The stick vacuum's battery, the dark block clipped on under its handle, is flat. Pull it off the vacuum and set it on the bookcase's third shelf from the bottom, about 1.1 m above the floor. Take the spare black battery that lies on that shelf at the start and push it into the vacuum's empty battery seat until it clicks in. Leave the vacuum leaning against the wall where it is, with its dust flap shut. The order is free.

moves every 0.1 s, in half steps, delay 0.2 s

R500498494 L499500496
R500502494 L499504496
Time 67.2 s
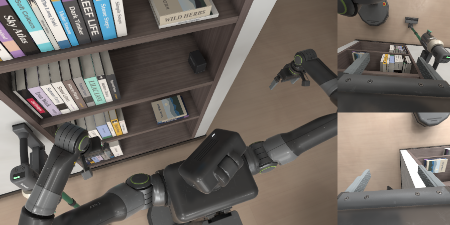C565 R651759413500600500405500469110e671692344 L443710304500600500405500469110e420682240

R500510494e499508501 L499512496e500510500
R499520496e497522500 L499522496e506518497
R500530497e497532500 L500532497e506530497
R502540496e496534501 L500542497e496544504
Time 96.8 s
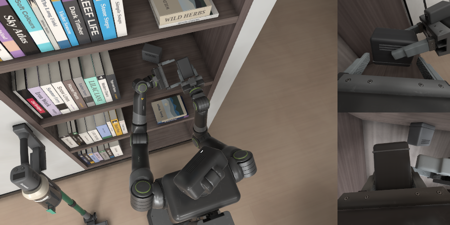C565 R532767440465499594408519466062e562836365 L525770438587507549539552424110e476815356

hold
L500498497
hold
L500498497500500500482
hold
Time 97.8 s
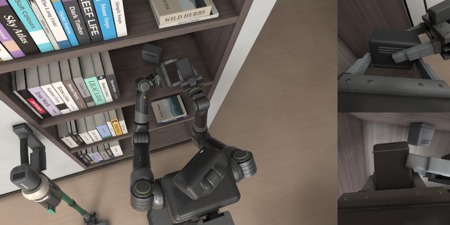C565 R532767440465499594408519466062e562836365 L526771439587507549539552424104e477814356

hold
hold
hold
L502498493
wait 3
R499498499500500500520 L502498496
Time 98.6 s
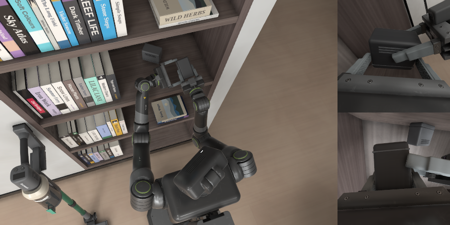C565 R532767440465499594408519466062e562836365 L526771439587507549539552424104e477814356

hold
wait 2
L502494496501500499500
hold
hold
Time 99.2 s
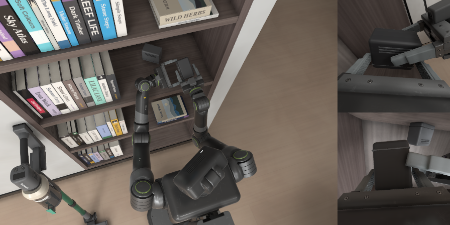C565 R531767440465499594408519466082e562836366 L526771439587507549539552424104e477814356

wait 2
R508494479
R516488458
R517480444
R516472440
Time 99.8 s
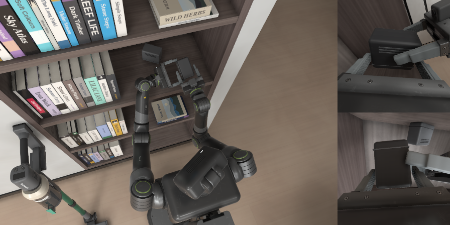C565 R533766436465499594408519466082e561836364 L526771439587507549539552424104e477814356

R513462448
R508458464 L497498494
R504462478 L488508478
R504470486 L475520458500498497500
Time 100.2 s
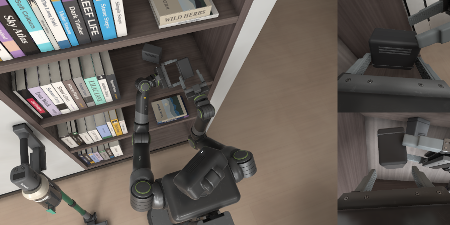C565 R536759425465499594408519466082e555831365 L526771439587507549539552424104e477814356

R502482490 L461530436500496494500
L450534418503498492500
L445530404509500486500
L445522394515502481500
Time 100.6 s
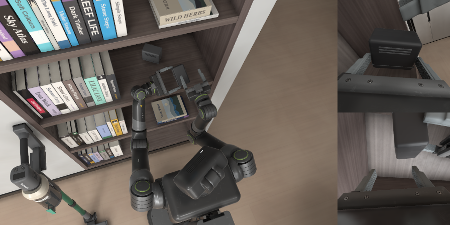C565 R536755424465499594408519465082e554827369 L516778424586503551543551425104e473827347

R500498497 L443514389522506477500
L439510391526508472500
L435510395523508463500
L430514402519510456500
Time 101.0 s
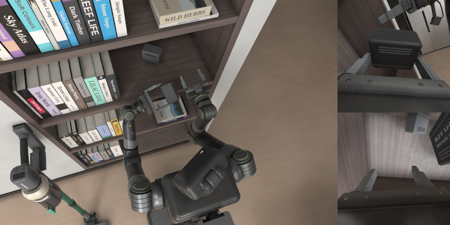C565 R536755424465499594408519465082e554827369 L504782403587482547548554431104e462843326

L426518418512512451500
L424522434504514448500
L421524445503514446500
L419526449503514446500
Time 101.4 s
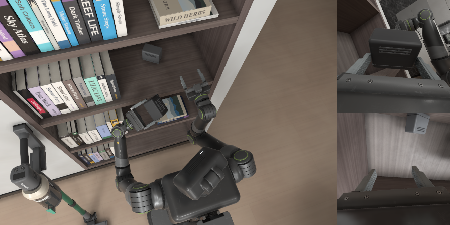C565 R536755423465499594408519465082e554828369 L487786385578449537559540430104e455852303

L416528452503512446500
L412530453504510445500
L409532456507508445500
L409534456510506445500
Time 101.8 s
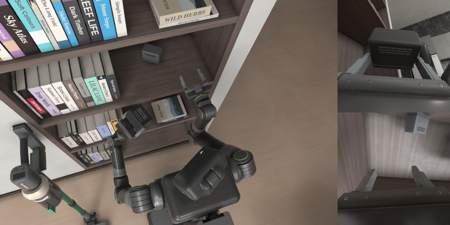C565 R536755424465499594408519465082e554828369 L468793375554421529564516425104e456855289

R504498499 L406536456510506445500
L406538456510506445500
L405540457513504445500
L403544455514504447500
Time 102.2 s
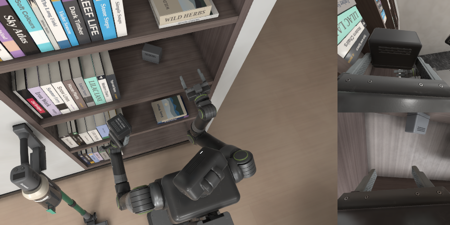C565 R536755424465499594408519466082e554827369 L447802365518404522562494422104e459857283

L402546454515504448500
L400548455518504449500
L400552455520502447500
L400554455521502449500
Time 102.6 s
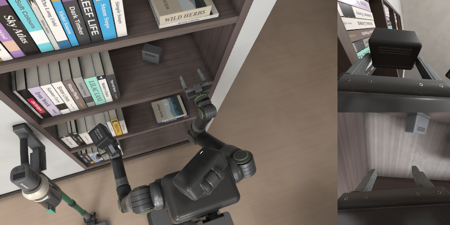C565 R536755424465499594408519466082e554827369 L424813356479403511553479418104e460857281

L399558454522502450500
L398560455524502452500
L395560455525502453500
L395560455526500455500
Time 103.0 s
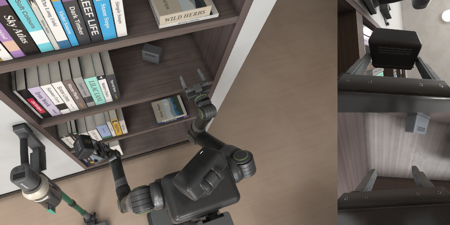C565 R536755424465499594408519466082e554827369 L401826347443418497542474413104e459857281

L393560453528500456500
L393554456526500460500
L402542460520498468500
L410530463515498475500
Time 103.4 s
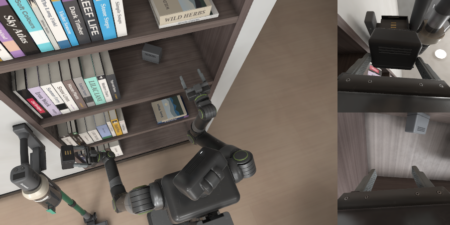C565 R536755424465499594408519466082e554827369 L377840338419444484533479408104e451854281

L425514471511500485500
L439502477505500493500
L447492480500500497500
L454482482
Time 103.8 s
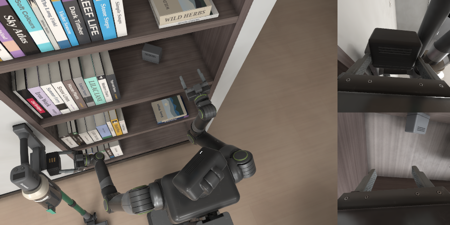C565 R536755424465499594408519466082e554828369 L358845331412458479531482407104e442849280

L461476487
L469476490
L483482493
hold
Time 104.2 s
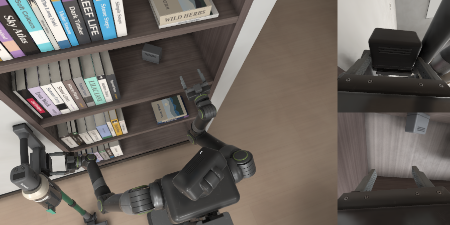C565 R536755424465499594408519466082e555828369 L350842329412458480530481407104e436846279

L504494499
hold
hold
hold
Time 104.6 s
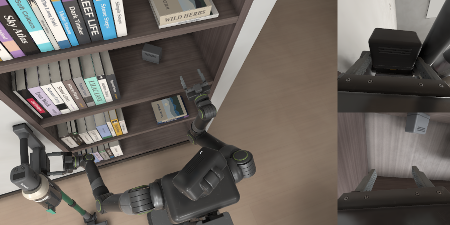C565 R536755424465499594408519466082e555828369 L349842329412458480530481407104e435845279

R506498497 L504494499
R507498499 L506492500
R507498499
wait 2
L500488500501500504500
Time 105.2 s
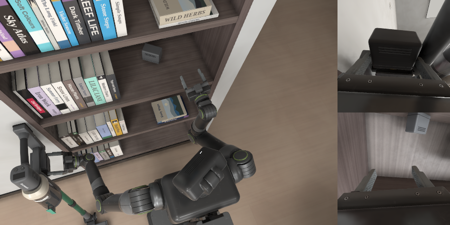C565 R536755424465499594408519466082e555828370 L350841329412458480530481407104e435845279

L499480501
L499476501501500504500
L501480499
L500486497
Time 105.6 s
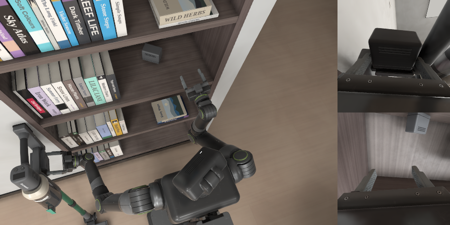C565 R536755424465499594408519466082e555828370 L349839330412457479531482406104e434845280

L496490496500500500500
L497488497502498496500
L500486500503498492500
L503486500503498492500
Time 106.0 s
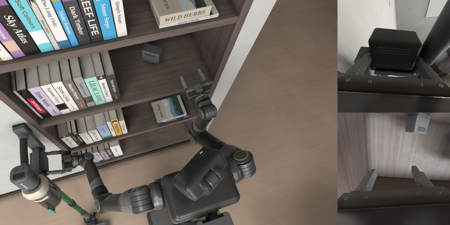C565 R536755424465499594408519466082e555828370 L349838330412458479531483406104e433844279

L503486500503498492500
L503486500
L503486500500500497500
L501490499
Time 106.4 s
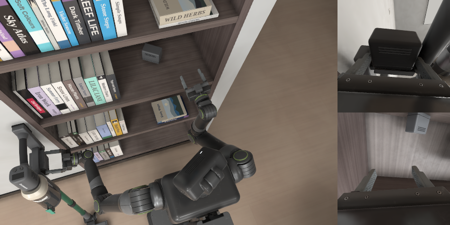C565 R536755424465499594408519466082e555827370 L349836330409465477531482406104e433844278

hold
hold
L503494494500500497500
L506492492502498493500
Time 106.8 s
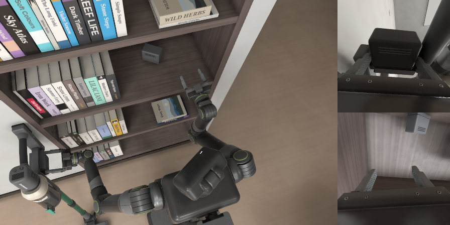C565 R536755424465499594408519466082e555827370 L349835330409466477531482406104e432843278

L506490492
L503488494
hold
L503494497
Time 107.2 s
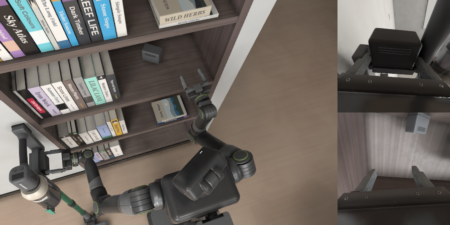C565 R536755424465499594408519466082e555828370 L349834329408470476530482407104e432843276

L503498497
L503502497
L503504497
L503504497
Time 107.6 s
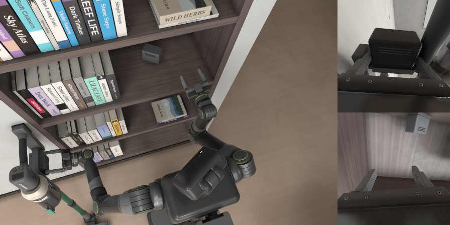C565 R536755424465499594408519466082e555827370 L349835329408470476531482407104e432843277

L503502497
R504500499
hold
hold
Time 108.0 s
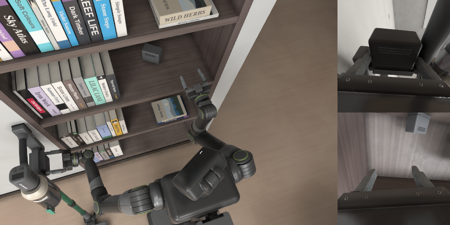C565 R536755424465499594408519466082e555828370 L349836329408470476531482407104e433844277

hold
L503496497
hold
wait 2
L503488497
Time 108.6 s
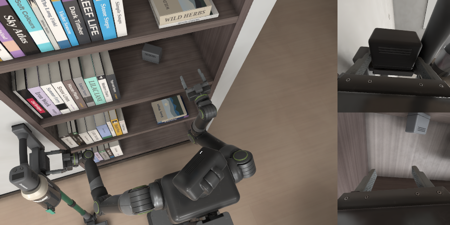C565 R536755424465499594408519466082e555828370 L349837329408470476531482407104e433844277

L504480496
L502478496
L502478496
hold
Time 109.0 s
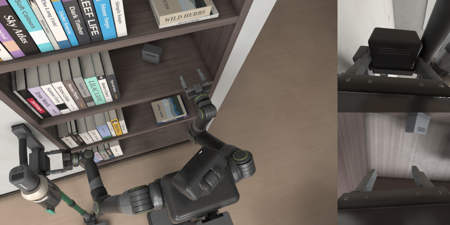C565 R536755424465499594408519466082e555828370 L349835329407471476530482407104e432843276

L503492497
L501498499
L501502499
L503506497
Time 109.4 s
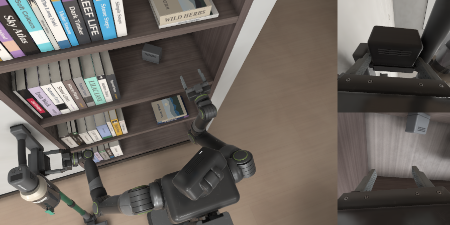C565 R536755424465499594408519466082e555828370 L349834329408470476531482407104e432843276

L504506496
L502504496
hold
hold
